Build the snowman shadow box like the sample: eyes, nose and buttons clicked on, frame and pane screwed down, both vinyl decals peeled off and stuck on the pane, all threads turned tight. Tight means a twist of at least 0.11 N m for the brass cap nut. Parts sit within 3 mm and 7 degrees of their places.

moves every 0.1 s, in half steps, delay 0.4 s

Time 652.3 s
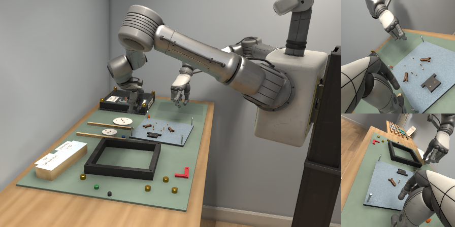C520 R523636643509599490444497417021t515525622i517577624m507547580r489544571e609573698 L472629594500600500462500407006t517466622i518433624m506453580r489457571e483533500

Lt494532502i500472501
Li501486498
Lt499508498
hold
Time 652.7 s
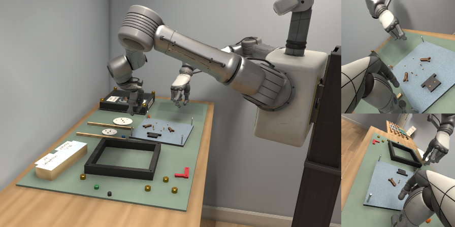C520 R523636643509599490444497417021t515525622i517577624m507547580r489544571e609573698 L472629594500600500462500407037t513484634i515409636m506453580r489457571e483533500

R502498499500498500500 L502498499t500499500i500501500
R505496504501474502500 L495502512500494500500t500499500
R508496514501442502500 L488506528499486498500
R510494517501426502500 L480516544500476496500
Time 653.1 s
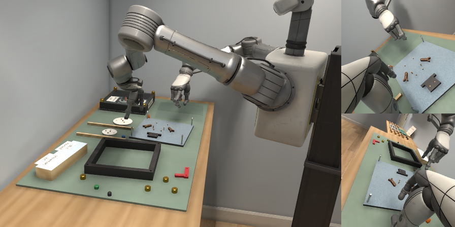C520 R523636643509599490444497417021t515525622i517577624m507547580r489544571e609573698 L472629594500600500462500407072t509509633i516388634m506453580r489457571e483533500

R509492516501424502500 L475524556500466496500
R507492512503422501500 L471534565500454496500
R509492511504422502500 L469540574500444493500e520502609
R509492511502422503500 L467540575502440492500e527506614
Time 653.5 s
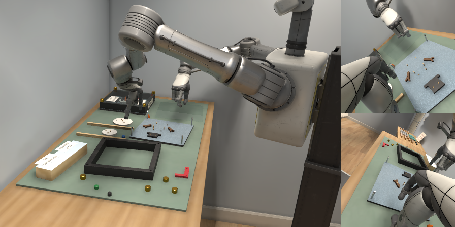C520 R524636645510599494469497405021t515525622i517577624m507547580r489544571e602576696 L470630598501600500469500405071t509509633i516390635m506453580r489457571e483533507

R509492511501422502500 L470536571503444494500
R508490509501422502500 L474528562503454498500
R508490509501424502500 L477522553503464501500
R508490509501422502500e448460475 L480514542503476501500
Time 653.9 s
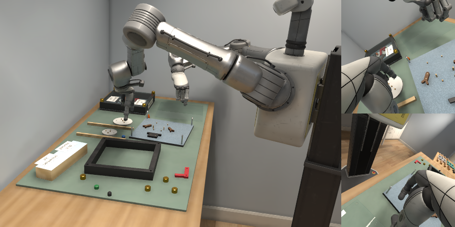C520 R525635649509600500527498404021t515525622i517577624m507547580r489544571e590576692 L464639613508600500506500400071t509509633i516390634m506453580r489457571e487533528

R508492509501422502500 L486508531502484499500
R507490508500422500500e453414467 L493502516503490501500
R508492509500422500500e456400463 L499500505501496502500
R510488513501424502500e470420469 L501496497
